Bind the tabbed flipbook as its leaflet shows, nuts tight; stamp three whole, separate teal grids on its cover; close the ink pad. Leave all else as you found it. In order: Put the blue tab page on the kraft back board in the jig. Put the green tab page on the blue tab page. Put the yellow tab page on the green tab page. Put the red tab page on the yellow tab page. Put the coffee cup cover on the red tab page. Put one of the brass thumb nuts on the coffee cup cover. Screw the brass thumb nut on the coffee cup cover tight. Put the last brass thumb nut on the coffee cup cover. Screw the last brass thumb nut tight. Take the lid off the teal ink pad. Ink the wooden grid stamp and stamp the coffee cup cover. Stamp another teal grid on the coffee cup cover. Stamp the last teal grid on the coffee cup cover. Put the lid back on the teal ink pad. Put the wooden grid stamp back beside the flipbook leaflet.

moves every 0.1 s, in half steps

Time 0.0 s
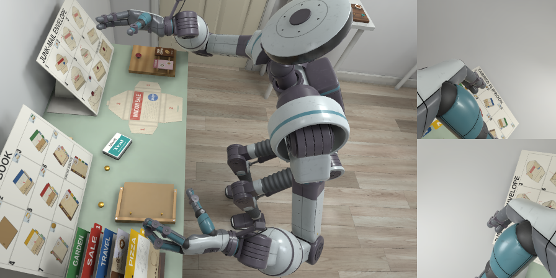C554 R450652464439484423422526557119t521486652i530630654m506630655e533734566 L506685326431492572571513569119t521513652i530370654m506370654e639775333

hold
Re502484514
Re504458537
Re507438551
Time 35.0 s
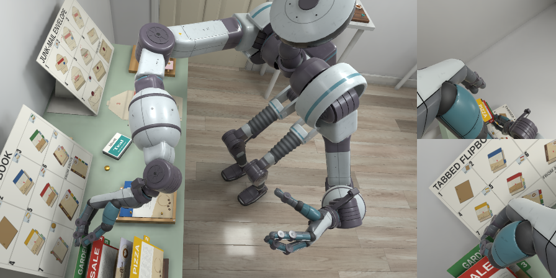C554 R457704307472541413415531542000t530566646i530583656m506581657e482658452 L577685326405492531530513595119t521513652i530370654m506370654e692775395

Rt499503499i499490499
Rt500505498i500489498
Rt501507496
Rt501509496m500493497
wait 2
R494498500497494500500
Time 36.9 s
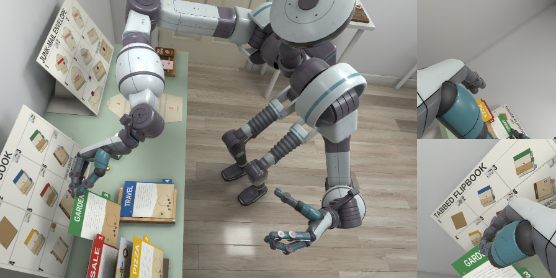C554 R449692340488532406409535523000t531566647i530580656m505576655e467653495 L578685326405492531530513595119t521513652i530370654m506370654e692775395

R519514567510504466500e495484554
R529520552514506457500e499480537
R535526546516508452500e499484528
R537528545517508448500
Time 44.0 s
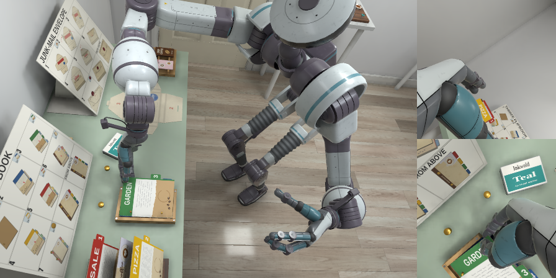C554 R471726366514560421469578554005t530568645i530598657m505587655e465660506 L578685326405492531530513595119t521513652i530370654m506370654e692775395

R497498544
R496488548
R497474544i500501500
R501450524500500503500i500502499m501501500
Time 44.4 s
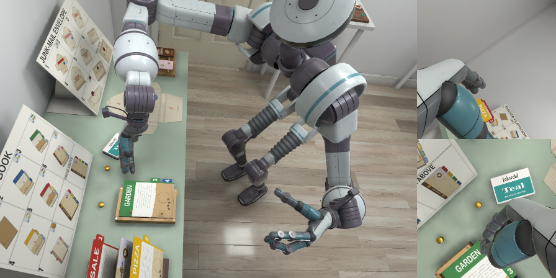C554 R470723375513560421469578554005t530568645i530598657m505587655e464659515 L577685326405492531530513595119t521513652i530370654m506370654e692775395

R507436499500498511500i500503498m501501499e504460502
R521438453498498527500e507448452 Le500500500
R537456413496498539500e513446408
R548466387494498549500m500501500
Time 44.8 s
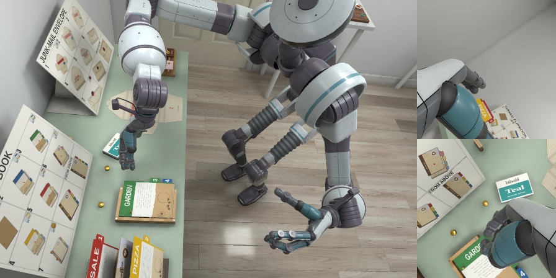C554 R473712368505560420457574552006t530568645i530601655m506588654e466650507 L577685326405492531530513595119t521513652i530370654m506370654e692775395

R548474381493498554500
R548474378492498556500
R548472378491498555500e547466352
R548474378491498555500e557468353
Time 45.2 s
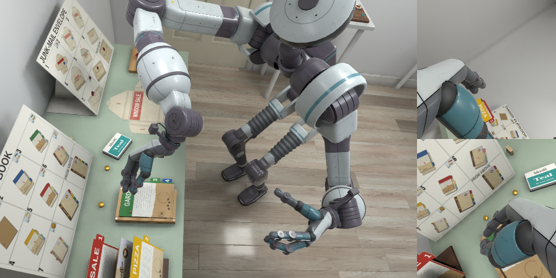C554 R482706344486554417431555547007t530568645i530601655m506588654e473643479 L577685326405492531530513595119t521513652i530370654m506370654e692775395

R546474383491498555500e566476356
R540480402491500546500e561486380
R531486427493500534500
R514494462495500518500
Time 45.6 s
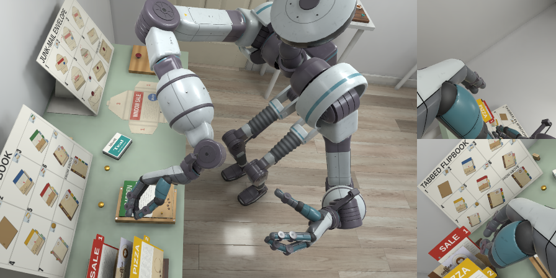C554 R489701324472544414417533544007t530568645i530601655m506588654e484639456 L578685325405492531530513595119t521513652i530370654m506370654e692774396

R505498487
hold
hold
hold
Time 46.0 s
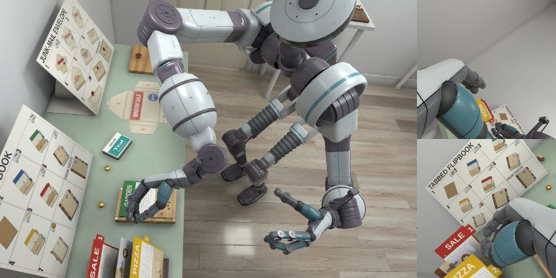C554 R490701323471542414416531544007t530568645i530601655m506588654e486639454 L577685326405492531530513595119t521513652i530370654m506370654e692774396

Rt496501500i499497500m500505500
hold
Ri500497500
Rm500501500
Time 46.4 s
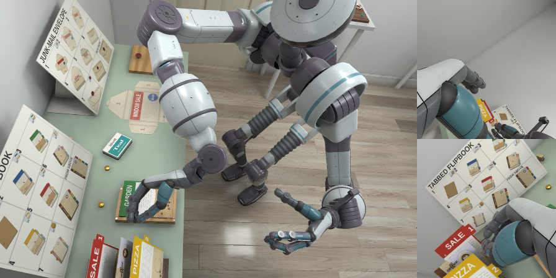C554 R490701323471542414416531544007t526568645i530598655m506593654e486639454 L578685326405492531530513595119t521513652i530370654m506370654e692774396

hold
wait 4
R500504489
R499506479500500503500
R500512465498498504500
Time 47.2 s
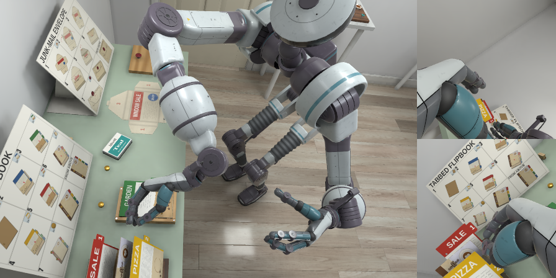C554 R490702320470541414415530544007t526568645i530598655m506593654e487640452 L577685326405492531530513595119t521513652i530370654m506370654e692774396

R501514458
R501512458499498501500
R504508463
R505506468
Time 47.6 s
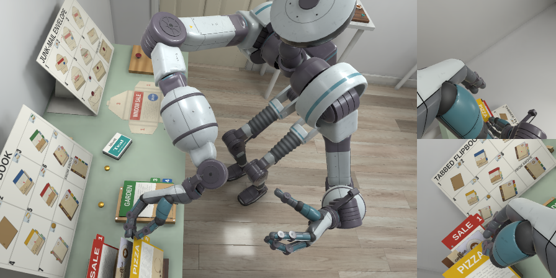C554 R490704312471540413414530542007t526568645i530598655m506593654e490643446 L577685326405492531530513595119t521513652i530370654m506370654e692774396

R508506471e508526479
R504506477t499500500e503534483
R502506484e499534490
R500500492499500501500
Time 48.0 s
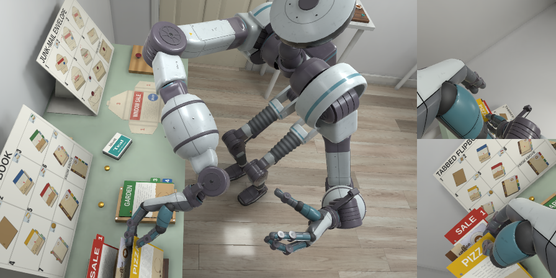C554 R491705307471541413415530542007t526569645i530598655m506593654e491649443 L577685326405492531530513595119t521513652i530370654m506370654e692775395

R500500497
hold
hold
hold
Ri500492501m500494502
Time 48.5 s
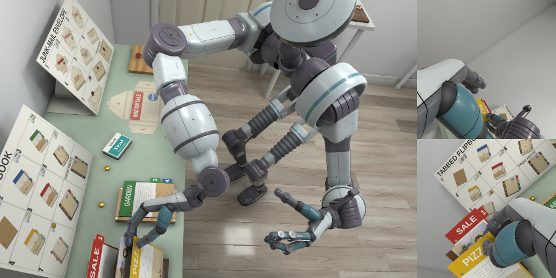C554 R491705307471540413414530542006t526569645i530597655m506593655e491650442 L578685326405492531530513595119t521513652i530370654m506370654e692774396

Ri501494502m499494502
Ri500494501
Ri500492500m499498500
Ri500490500
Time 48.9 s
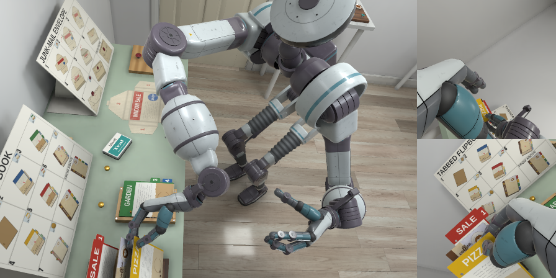C554 R491705307471540413414530542000t526568645i530588656m505587656e491650442 L578685326405492531530513595119t521513652i530370654m506370654e692774396

Ri500491500
Rt501501499i499490499
Rt501503498i499489498
Rt501505496
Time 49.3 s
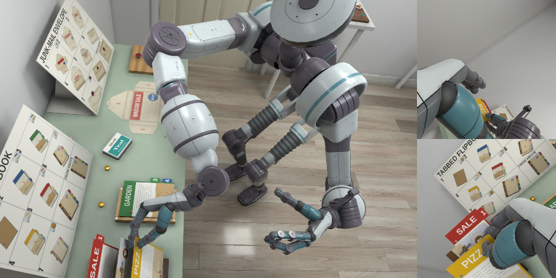C554 R491705308471540413414530542000t526566646i530582656m505587656e491649443 L578685326405492531530513595119t521513652i530370654m506370654e692774396

Rt501507496
Rt501509495
Rt501511495
hold
R499498499500500497500
R494492500499496496500
R489484502497494491500
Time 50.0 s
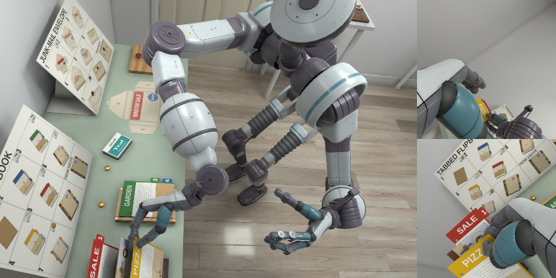C554 R491704307474540412414532540000t525567645i530582656m505587656e490649444 L578685326405492531530513595119t521513652i530370654m506370654e692774396

R483474505496492484500
R480466513496492484500
R479460525498492489500
R482460542497496494500
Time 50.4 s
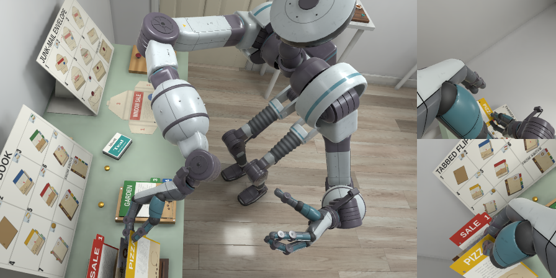C554 R487697311482540410416541535000t525568645i530582656m505587656e485648452 L578685326405492531530513595119t521513652i530370654m506370654e692774396

R482464560
R486474582
R487482597e463478587
R488490607e464478594
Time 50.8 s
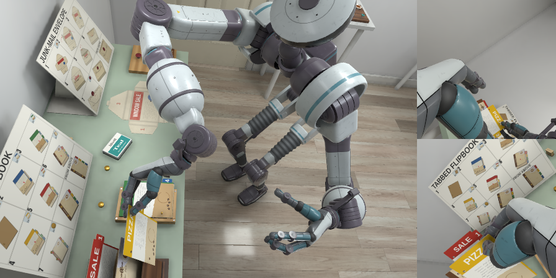C554 R484692328482540410416541535000t525568645i530582656m505587656e478644466 L578685326405492531530513595119t521513652i530370654m506370654e692774396

R488492607501500499500e466480601
R487500597505500487500e470492594
R483508582509504475500t502500500e476500580
R478516564513506464500e482506563
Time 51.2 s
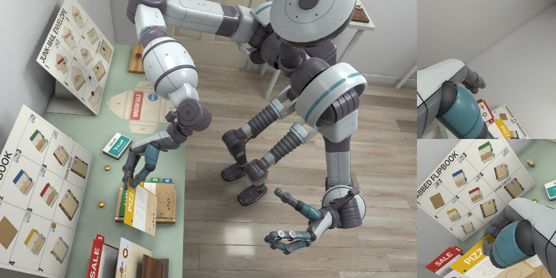C554 R482693346485545412421549538000t525567646i530581656m505588656e472642484 L578685326405492531530513595119t521513652i530370654m506370654e692775395

R477524552514508454500t503500500e484512556
R474524546517508448500m500498500
R473526544517510445500t503503499m500497501
R473526544517508445500t503505498m500497501
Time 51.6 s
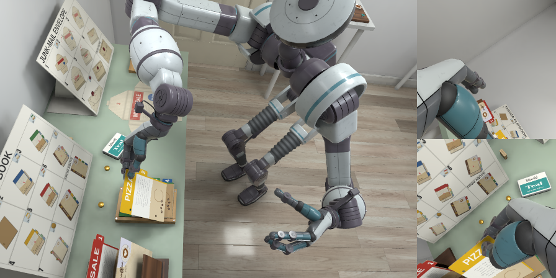C554 R477698356497557418445568549000t526566646i530580656m505586657e469645495 L578685326405492531530513595119t521513652i530370654m506370654e692775395

R476528544517508445500
R474526546517508448500
R476528544517508448500
R473528544517508448500e492534521
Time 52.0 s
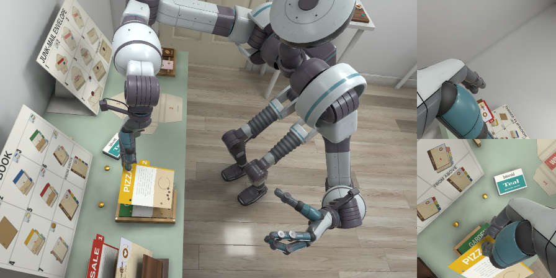C554 R473704365514564424475576560000t526566646i530580656m505585658e466652501 L578685326405492531530513595119t521513652i530370654m506370654e692775395

R475532543516508450500e494534517
R478540535513506458500
R485554522508504473500
R493558510503502486500
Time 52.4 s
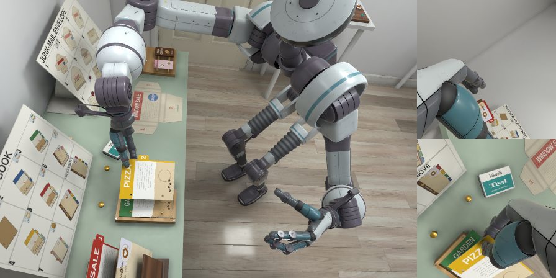C554 R470713372527564428496575566000t526566646i530580656m505585658e465659504 L577685326405492531530513595119t521513652i530370654m506370654e692774396

R499546501
R500530500501500499500
hold
hold
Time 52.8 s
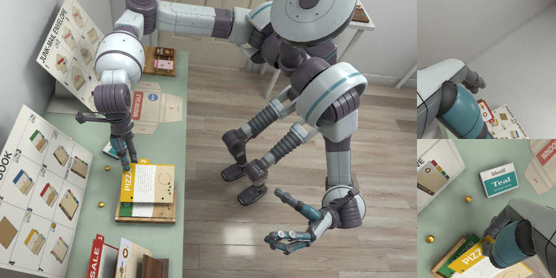C554 R470718372528564429497575566000t526566646i530580656m505585658e465663504 L578685326405492531530513595119t521513652i530370654m506370654e692774396

hold
R500504489499502499500
R501508477499504496500
R503512465496506493500
R503514459496506493500
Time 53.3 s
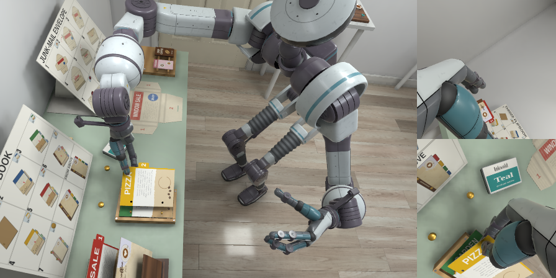C554 R470719368528563427501575566000t526566646i530580656m505585658e465665501 L578685326405492531530513595119t521513652i530370654m506370654e692774396

R501516469496504496500
R502518482497502497500
R499518496
R499518499
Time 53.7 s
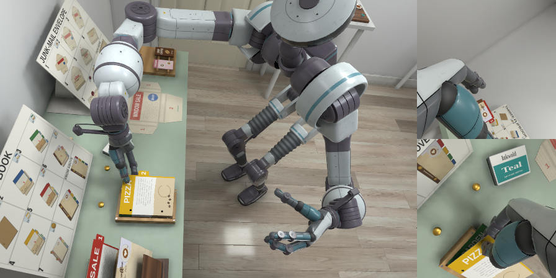C554 R470723363528561426504577564000t526566646i530580656m505585658e465668497 L578685326405492531530513595119t521513652i530370654m506370654e692774396

R499514501
R500512500
hold
hold
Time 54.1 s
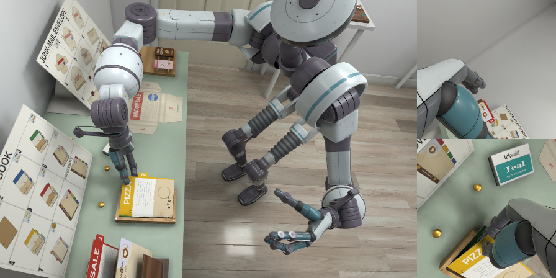C554 R470725363528561426504577564000t526566646i530580656m505585658e465669498 L578685326405492531530513595119t521513652i530370654m506370654e692774396

hold
R500500500t500504497i500509500m500509500
Rt499505496i500508500
Rt499505497i499508500m500509500
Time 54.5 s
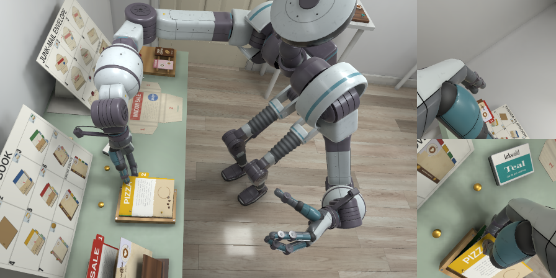C554 R470725363528561426504577564000t526570643i530588656m504593658e465669498 L578685326405492531530513595119t521513652i530370654m506370654e692774396

Ri499510500m500509500
Rt500499501i500510500m500505500
Ri501505500m500502500
Rt501498501m500499500
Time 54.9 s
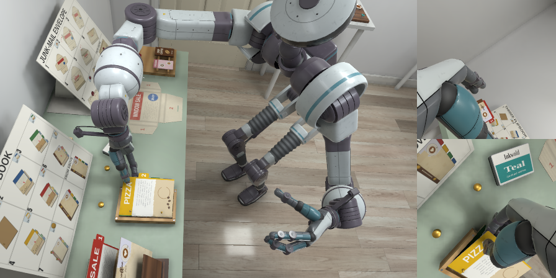C554 R470725363528561426504577564008t525570644i530597656m504599658e465669498 L578685326405492531530513595119t521513652i530370654m506370654e692774396

hold
hold
Rt500499501
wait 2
R500500508
R498500518
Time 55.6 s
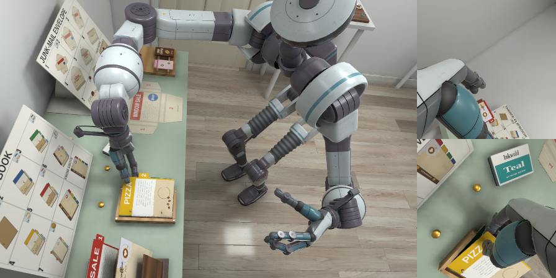C554 R470725364528561426504577564009t526568645i530597656m504598658e465669498 L578685326405492531530513595119t521513652i530370654m506370654e692774396

R498500532e495494532
R497500541e495492538
R497496544
R494486544
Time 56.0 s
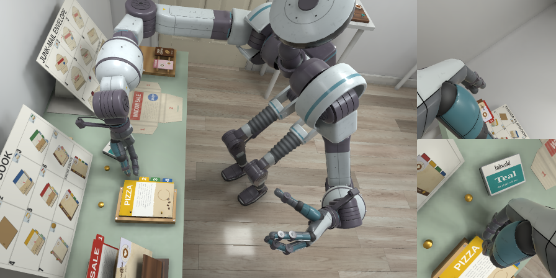C554 R469724372528561425504577564009t526568645i530597656m504598658e464668506 L577685326405492531530513595119t521513652i530370654m506370654e692775395

R497466538500500500500i500501499m501501498
R498444524500500503500i500502499m501502498
R497438491498498516500m501502498
R499448458496494531500i499502499
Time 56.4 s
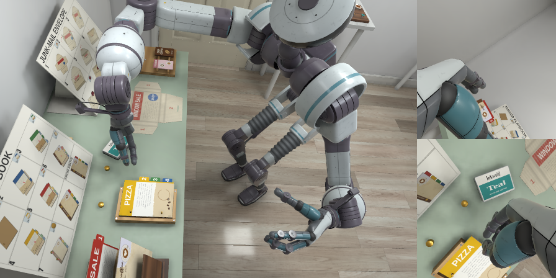C554 R468714374524561425498578563010t526568645i530598655m506600655e464664510 L577685326405492531530513595119t521513652i530370654m506370654e692775395

R500466426494492547500m500501499
R497474412493492554500e512446428
R497480407491494558500
R496478405490494559500
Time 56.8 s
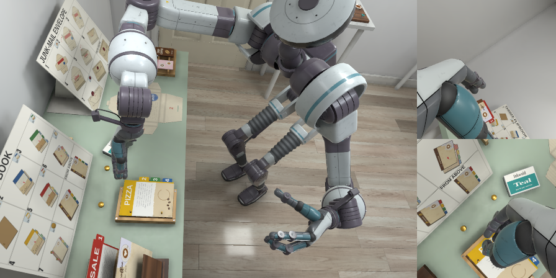C554 R467709357506563422467574558011t526568645i529599655m505601655e466654497 L578685326405492531530513595119t521513652i530370654m506370654e692775395

R497480404491494561500
R496480405491494561500
R497482404490494559500
R496482405490494559500
